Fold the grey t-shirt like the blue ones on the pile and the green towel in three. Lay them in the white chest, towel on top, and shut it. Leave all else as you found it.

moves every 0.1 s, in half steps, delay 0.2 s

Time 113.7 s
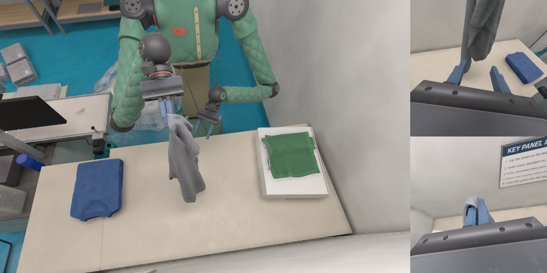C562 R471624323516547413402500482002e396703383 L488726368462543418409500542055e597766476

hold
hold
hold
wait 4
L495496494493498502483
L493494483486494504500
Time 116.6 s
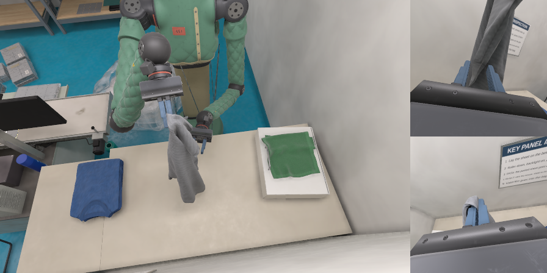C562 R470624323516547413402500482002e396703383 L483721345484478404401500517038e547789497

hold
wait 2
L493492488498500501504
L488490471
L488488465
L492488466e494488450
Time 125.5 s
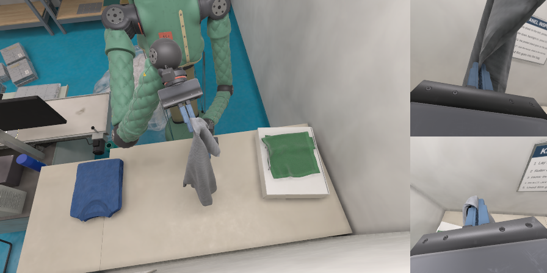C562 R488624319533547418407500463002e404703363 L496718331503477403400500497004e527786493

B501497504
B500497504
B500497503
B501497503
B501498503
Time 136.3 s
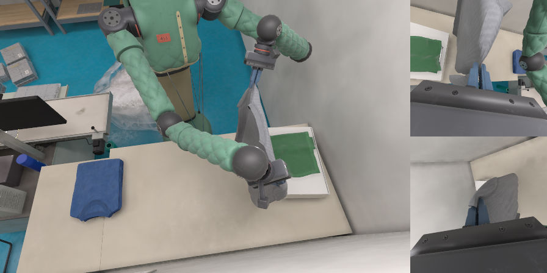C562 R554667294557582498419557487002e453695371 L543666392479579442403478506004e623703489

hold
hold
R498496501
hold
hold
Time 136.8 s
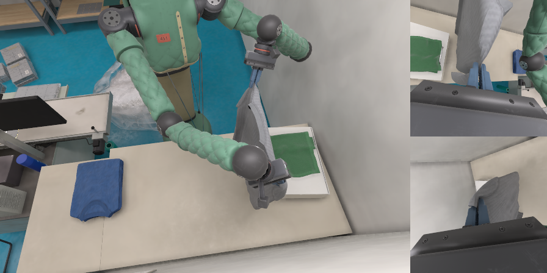C562 R555666294557582498419557487002e453695371 L543666392479579442403479506004e623703490

hold
hold
hold
hold
hold
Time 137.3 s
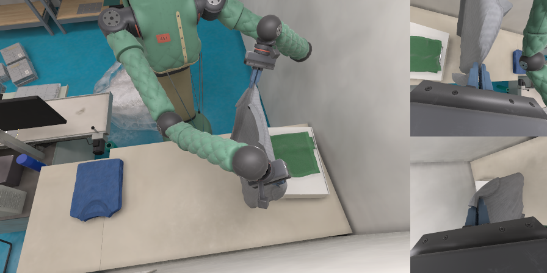C562 R555666294558582498419557487002e453695371 L543666392479579442403479506004e623703490

hold
hold
hold
hold
hold
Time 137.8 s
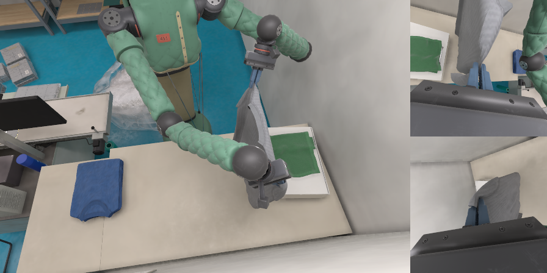C562 R555666294557582498419557487002e453695371 L543666392479579442403479506004e623703490

hold
hold
hold
hold
hold
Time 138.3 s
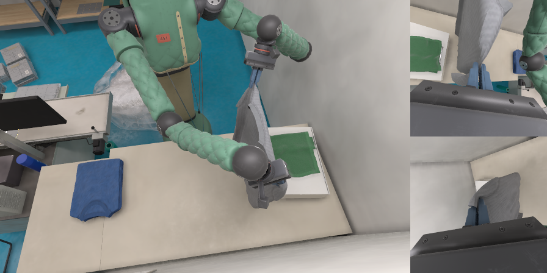C562 R555666294557582498419557487002e453695371 L543666392479579442403479506004e623703490

hold
hold
hold
hold
hold
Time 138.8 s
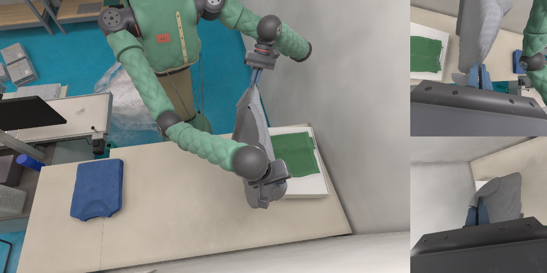C562 R555666294557582498419557487002e453695371 L543666392479579442403479506004e623703490

hold
hold
hold
hold
hold
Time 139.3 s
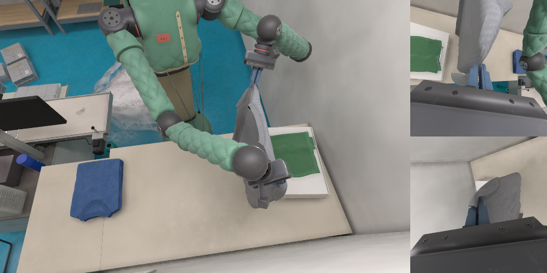C562 R555666294557582498419557487002e453695371 L543666392479579442403479506004e623703490

R496498501 L495498503
R490508499 L490508499501498498500
R483522495499500502500 L483522495501496496500
R474536488 L474534488501496496500
R467544484499500504500 L467542484502496494500
R464544481499500504500 L462544480502496494500
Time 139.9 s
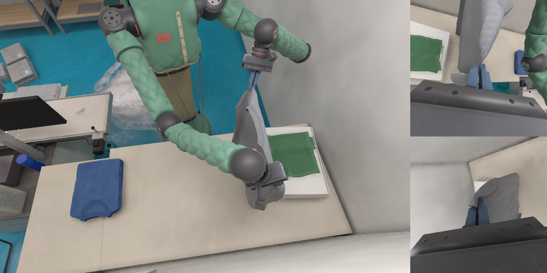C562 R553670293557582498418556487002e452697371 L541670391481579442402480504004e622704488

R461540478501500504500 L460542479501496496500
R457538476 L458538479502498499500
R455532476501502502500 L455534476502498499500
R456530474501502504500 L456532474503498497500
R454532473 L453532475
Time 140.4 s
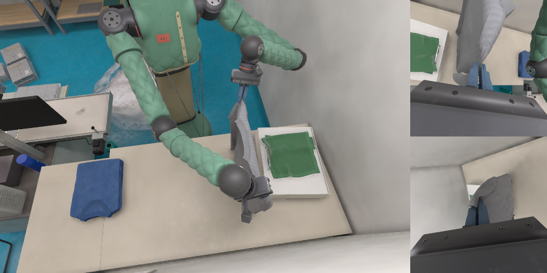C562 R543683286554584499416553487002e445704370 L531682384486581443401484501004e617710481

R453534475499500504500 L451534477502498499500
R452534479501500504500 L451534481502498499500
R452534485 L452536485503498497500
R450536491501500502500 L452536492
R450540493501502504500 L451538495502498499500
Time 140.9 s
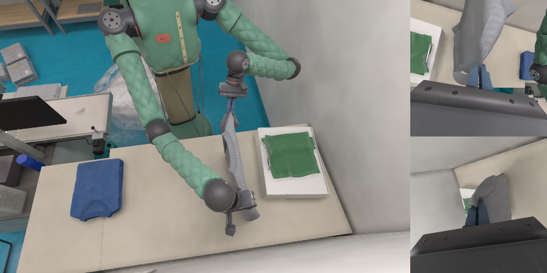C562 R531693279551586499414550488002e438708368 L519693377488583445401486499004e609716470

R452538494 L449538495505500497500
R451538495499500502500 L451540495505500497500
R449540495501500504500 L451540495502498499500
R452538494 L451540497502498499500
R454538494501500502500 L451536497503498497500
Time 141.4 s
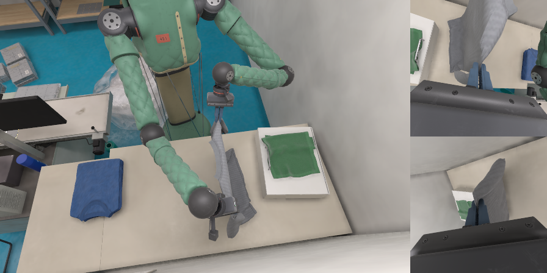C562 R518705277548588500413548489002e429716369 L507705375491585448401488498004e601722462

R451538495501500502500 L451538495503498497500
R451538495499500504500 L451538495503498497500
R452538494499500504500 L451538497
R452538494501502502500 L453538498502498499500
R451540495501502502500 L453540498504498499500
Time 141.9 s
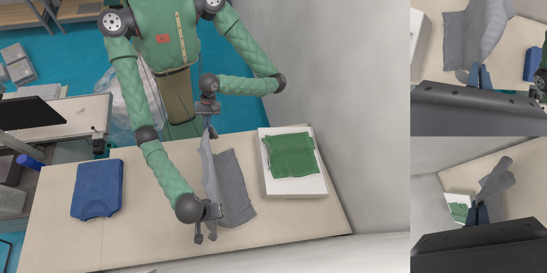C562 R505716274545589500411545489002e420724370 L494716373494587450401490496004e592729456

R453536496501500502500 L455538497505498497500
R459532496 L459532496
R471522498499500502500 L469522499
R485508500 L485508502
hold
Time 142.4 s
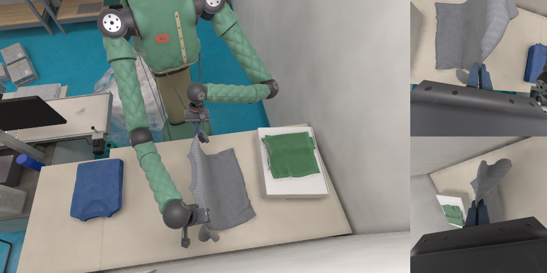C562 R493727272544590501411543490002e412730372 L482727371496588453400492494004e582735451

hold
hold
hold
L499498504
hold
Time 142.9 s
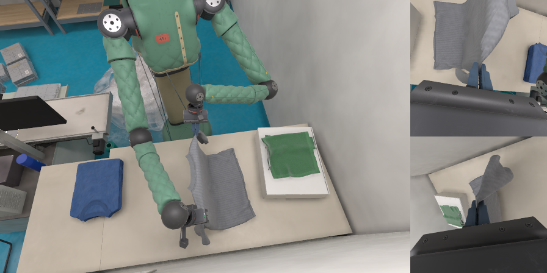C562 R492728272543590501410543489002e411730372 L481728371496588453400492494004e581736451

hold
hold
hold
hold
hold
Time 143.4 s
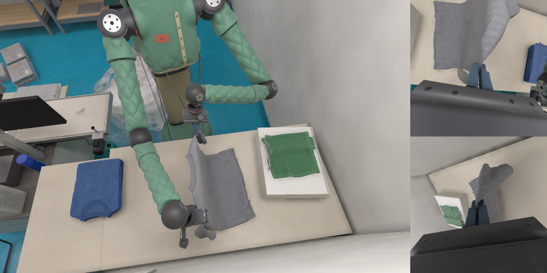C562 R492728272543590501410543489002e411730372 L481728371496588453400492494004e581736451

hold
hold
hold
hold
hold
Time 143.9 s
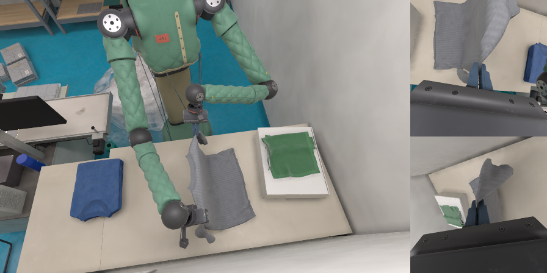C562 R492728272543590501410543489002e411730372 L481728371496588453400492494004e581736451

hold
hold
hold
hold
hold
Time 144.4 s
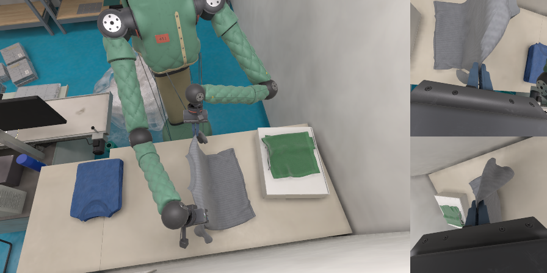C562 R492728272543590501410543489002e411730372 L481728371496588453400492494004e581736451

hold
hold
hold
hold
hold
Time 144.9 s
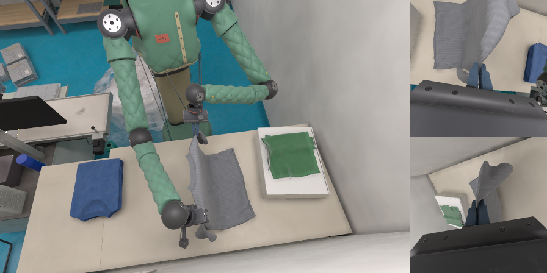C562 R492728272543590501410543489002e411730372 L481728371496588453400492494004e581736451

hold
hold
hold
hold
hold
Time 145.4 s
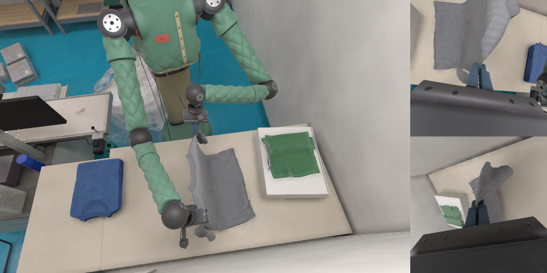C562 R492728272543590501410543489002e411730372 L481728371496588453400492494004e581736451

hold
hold
hold
hold
hold
hold
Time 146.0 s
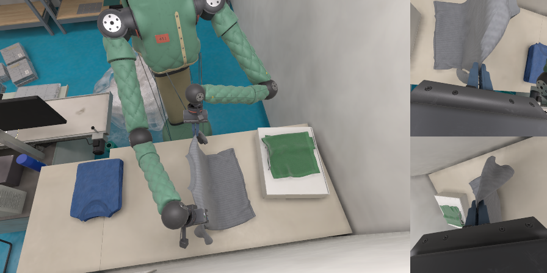C562 R492728272543590501410543489002e411730372 L481728371496588453400492494004e581736451

hold
hold
hold
hold
hold
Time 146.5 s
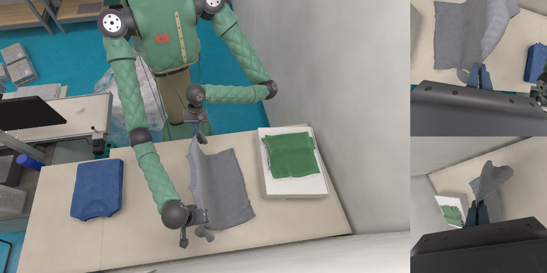C562 R492728272543590501410543489002e411730372 L481728371496588453400492494004e581736451

hold
hold
hold
hold
hold
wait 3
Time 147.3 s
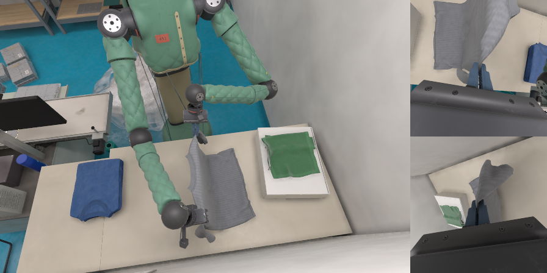C562 R492728272543590501410543489002e411730372 L481728371496588453400492494004e581736451

hold
hold
hold
hold
hold
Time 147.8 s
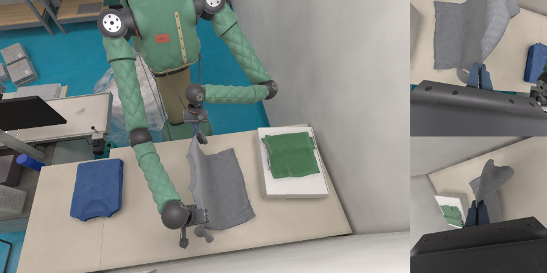C562 R492728272543590501410543489002e411730372 L481728371496588453400492494004e581736451

hold
hold
hold
hold
hold
hold
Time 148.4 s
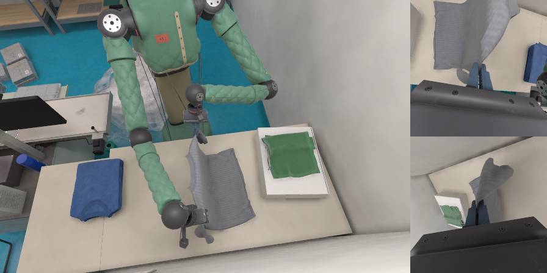C562 R492728272543590501410543489002e411730372 L481728371496588453400492494004e581736451

hold
hold
hold
hold
R497498503 L497498503
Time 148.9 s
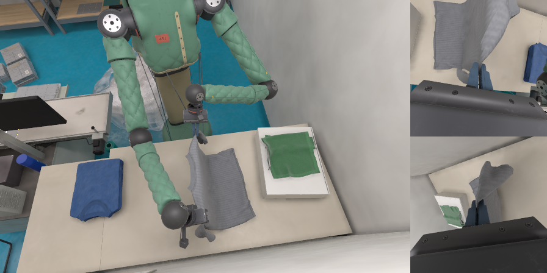C562 R492728272543590501410543489002e411730372 L481728371496588453400492494004e581736451

R487506502 L487508502501500498500
R475518501 L474518503
R460528500502500501500 L461528503
R451536502 L451538502502498499500
R448538501 L449540501e465516485
R448542501502502501500 L448540501
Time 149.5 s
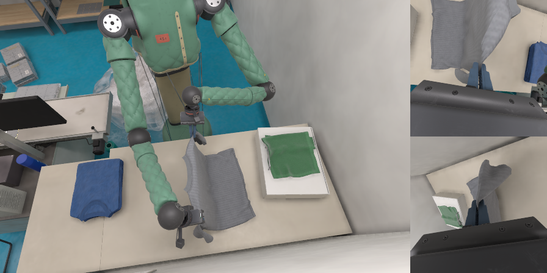C562 R487732272543590502410543490002e407733373 L476732371496588453400493494004e577738449

R449540501 L449540501501500498500
R449540501 L451542504502500499500
R451538502 L451540504
R451540502502500501500 L449542503
R451538502 L451540502501500498500
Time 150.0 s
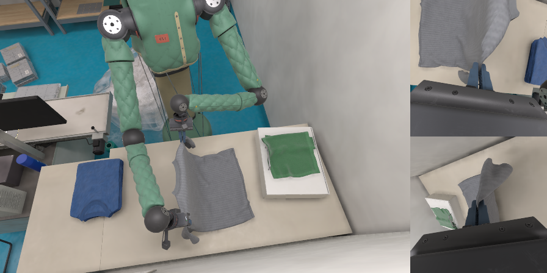C562 R473744271543590502410543491002e397740377 L462744370498589455400495493004e567744446

R451540502501500502500 L451540502e462514488
R451540502502500501500 L453540502e465512491
R451540502502500499500 L455542505500498500500e464514495
R453544504503500497500 L455544505499498498500
R457542504506502495500 L455542503495498496500
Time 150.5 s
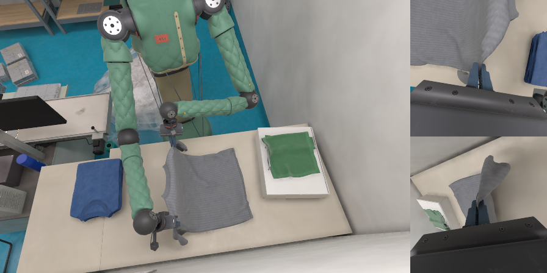C562 R459756271542591504410542491002e388745380 L448757369499590456400496493004e556749444

R457542504506502495500 L455542505494498498500
R455544505506500495500 L455544505494498498500
R456542505506500495500 L456544505495498496500
R457542504506502495500 L456542505495500496500e464510493
R455544505506502495500 L457544504495498496500e464510493
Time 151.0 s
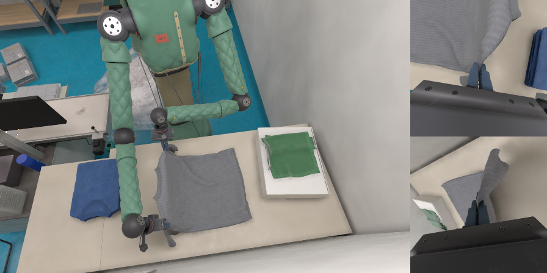C562 R446769271546588509412547494002e381749384 L435770369502588453400498491004e545754443

R456540505506500495500 L457544504494498498500e459512498
R455540503506500495500 L455544505494498498500e458514500
R457542504506502495500 L456542505494498498500e457512497
R456544505506502495500 L456544505495498496500
R455542505506500495500 L455544505495500496500
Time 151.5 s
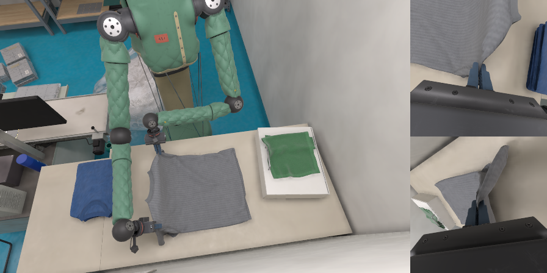C562 R433782272550585514414551497002e375751387 L423783369506585448401501490004e535758443

R453542504506500495500 L455544505495500496500
R455542503506502495500 L456544505496498499500
R457544504505502497500 L456546505496498499500e453508498
R459544504502500499500 L457546504497498497500
R459546504 L460546502
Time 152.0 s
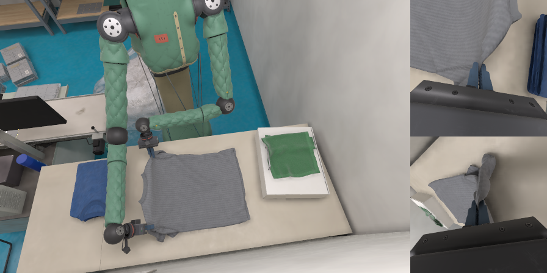C562 R420795272554582518417555501002e371751388 L410796370509583445401503488004e523762444

R458548502 L459548504499498498500
R460546502500502500500 L461546503499498498500e448504501
R460546502 L461548505501498498500e444502499
R460546502 L461548503501498498500e443502501
R460544500 L460546502501498498500e441502501
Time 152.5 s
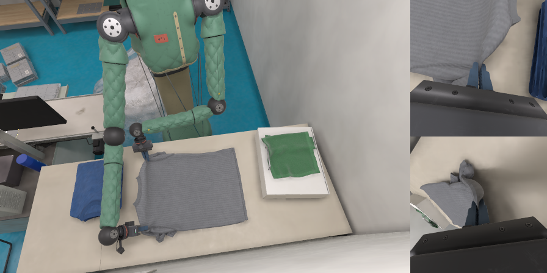C562 R409809272555581520417556502002e367750388 L398810369513582444401506487004e510764445

R466534502 L466536502
R474524503 L474526503
R487510502 L487512502
R497498503
hold
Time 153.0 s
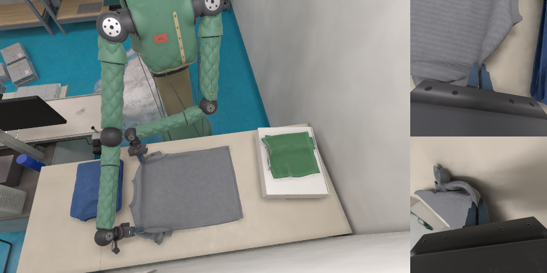C562 R399821271556581520417556502002e365747385 L388822369515582444401508485004e498766446

hold
hold
hold
R501494502500500500525 L501498502500500500524
hold
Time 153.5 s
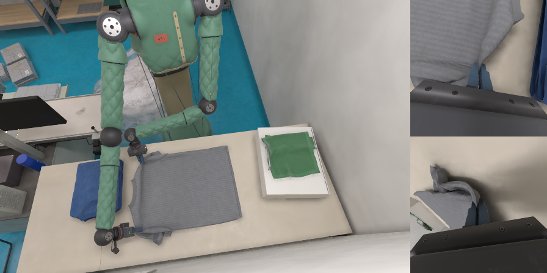C562 R398822271555581520417556502002e365747385 L388822369514582444401508485004e497766446

hold
hold
hold
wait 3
L504496501
hold
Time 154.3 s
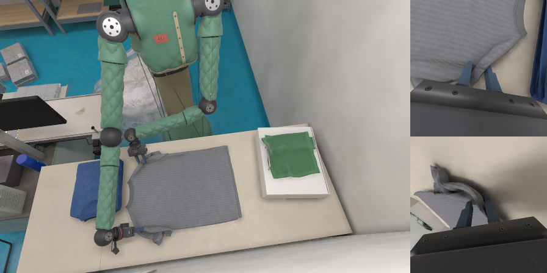C562 R398821271555581520417556502027e365747385 L388822369514582444401508485028e497766446

L503496503
hold
hold
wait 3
R486480504 L493484502
R472464502 L485470502
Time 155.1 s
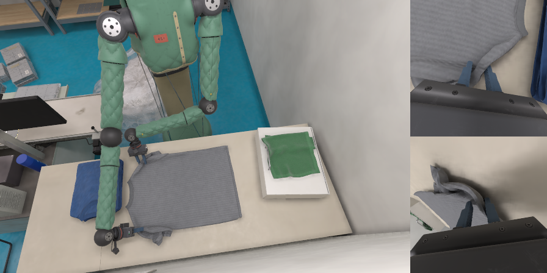C562 R398821271555581520417556502027e365747385 L388822369515582444401508485028e498766446

R468442503 L487450502
R477424506500500500532 L497434503500500500532e498482479
R486416510499498502500 L515426505502500501500e514482475
R496416513498498506500 L532426504506500502500e527486481
R506426523496498511500 L549436505511502504500e539492489
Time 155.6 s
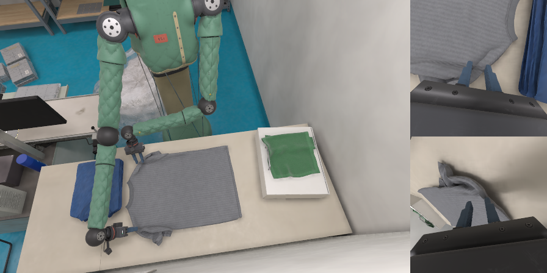C562 R392811271555581520417556502027e360748387 L386813369515582445401508485028e497764444

R510430530493498515500 L560440508517502505500e549494492
R512436537493498517500e476506516 L566446510519502506500e552494495
R512436537494498519500 L566446510519502506500e551494497
R511436539494496519500 L570446509519502506500e553492497
R511438539494496519500e470488503 L572446510521502506500e552492499
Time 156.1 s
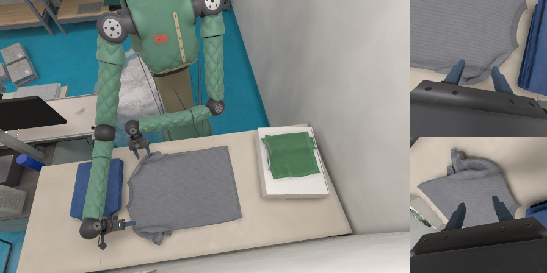C562 R393791277545588516411546498059e351752394 L399796371510589455401505488060e510762442

R514438538494498519500e447470494 L572446512521502506500e547492502
R514440536494498519510e436458489 L572448512519500506510e546492501
R514448538497496516500e440452484 L571450513516500503500
R515450538500496513500e446446479 L573448516514500502500
R517454539501498511500e456450478 L574446518514500502500e549484498
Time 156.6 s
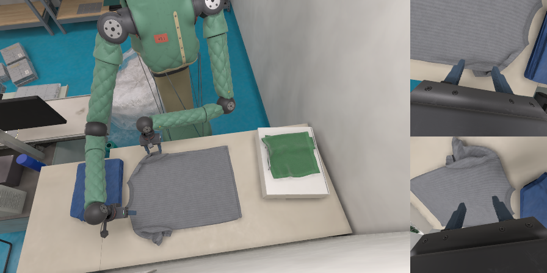C562 R396775287527596511404528494065e338748397 L419781373503596472400500490061e526761444

R519458539503500511500e469456478 L576448519513500500500e570456476
R519460539503500511500e475456478 L576448519513500500500e594424453
R520458536503498511500e480456475 L574450518513500500500e602404448
R520458537502498513500e483454474 L576448519513500500500e605390451
R519460539500498513500e487456475 L573450520514500502500e601386458
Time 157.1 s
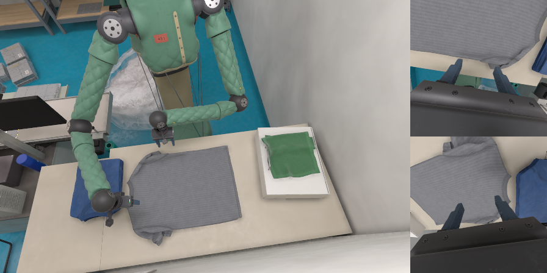C562 R400763297515598512402516492069e324736394 L439768378501599484400500491070e545752441

R517458539501498511500e487456475 L575446521514500502500e599376463
R517460539503498511500e494456473 L571448520515498500500e590378473
R515466532501500509500e497458474 L560456516510498501500e564412488
R511474524502500507500e499462477 L544468513508500500500e543442496
R506484514e505480483 L524484510e522468496
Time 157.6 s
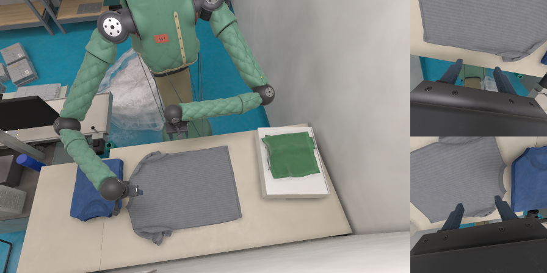C562 R405753307502599513401503490069e317723389 L459754383501600496400500491070e574720431

Re509496490
L499498502
hold
hold
hold
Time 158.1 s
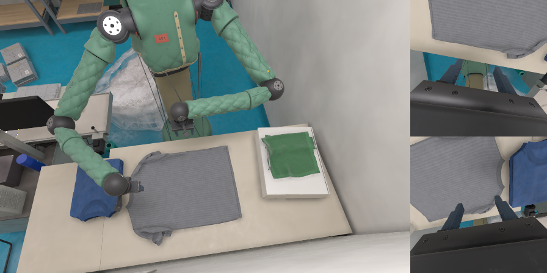C562 R407750310499599514400500490069e315717386 L465750384500600500400500491070e580712431

R505496506 L503498505
R506496506 L503498505
hold
R503496503 L501498502
R501496502
